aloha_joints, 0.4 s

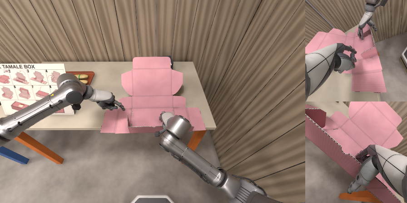R joints 12 18 -48 115 -6 -80 44, 516 -62 795, 4 0 -100, 98 20 4, 104, tips 9 -10 133, 25 111 135, 6 114 135, -11 113 131. L joints 29 57 -36 120 73 -64 -15, 550 225 899, 0 1 -100, -39 92 1, 0, tips 27 -85 102, 31 -119 131, 5 -44 70, -11 -40 63. Torso joints 762. Base. Head 0 49. Camera 130 2 1458, 66 0 -75, 1 -100 0
[0.501, 1.000, -0.626, 2.089, 1.278, -1.109, -0.267, 0.00, 0.027, -0.085, 0.102, 0.031, -0.119, 0.131, 0.005, -0.044, 0.070, -0.011, -0.040, 0.063, 0.215, 0.309, -0.832, 2.003, -0.103, -1.388, 0.764, 1.00, 0.009, -0.010, 0.133, 0.025, 0.111, 0.135, 0.006, 0.114, 0.135, -0.011, 0.113, 0.131, 0.762, 0.000, 0.000, 0.000, 0.006, 0.852]

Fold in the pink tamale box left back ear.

[0.539, 1.019, -0.562, 1.771, 1.543, -1.088, -0.655, 0.00, 0.027, -0.085, 0.102, 0.031, -0.120, 0.130, 0.006, -0.043, 0.070, -0.011, -0.040, 0.064, 0.223, 0.306, -0.825, 1.987, -0.062, -1.409, 0.757, 0.88, 0.009, -0.009, 0.133, 0.025, 0.114, 0.134, 0.006, 0.104, 0.138, -0.011, 0.113, 0.131, 0.761, 0.000, 0.000, 0.000, 0.006, 0.851]
